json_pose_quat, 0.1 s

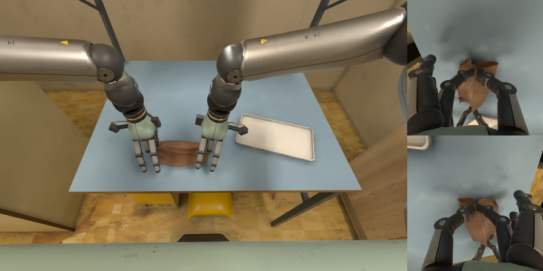R 451 -20 40, -9 15 -98, -98 14 11, 0, tips 0 -10 144, 23 77 145, 0 7 147, -23 78 145. L 450 159 40, -10 -14 -98, 99 -2 -10, 0, tips 0 11 144, 23 -78 145, 0 -6 147, -23 -86 142. Base. Camera 127 0 572, 57 -1 -82, -1 -100 0
{"right": {"position": [0.451, -0.020, 0.040], "rotation": [0.017, -0.650, 0.755, 0.086], "gripper": 0.000, "thumb": [0.000, -0.010, 0.144], "index": [0.023, 0.077, 0.145], "middle": [0.000, 0.007, 0.147], "ring": [-0.023, 0.078, 0.145]}, "left": {"position": [0.450, 0.159, 0.040], "rotation": [0.015, 0.707, 0.701, -0.088], "gripper": 0.000, "thumb": [0.000, 0.011, 0.144], "index": [0.023, -0.078, 0.145], "middle": [0.000, -0.006, 0.147], "ring": [-0.023, -0.086, 0.142]}, "base": [0.000, 0.000, 0.000]}

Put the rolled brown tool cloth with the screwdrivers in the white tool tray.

{"right": {"thumb": [0.000, 0.016, 0.129], "index": [0.023, 0.078, 0.145], "middle": [0.000, -0.031, 0.119]}, "left": {"position": [0.450, 0.160, 0.040], "rotation": [0.016, 0.707, 0.702, -0.087], "thumb": [0.000, -0.015, 0.130], "middle": [0.000, 0.032, 0.118]}}
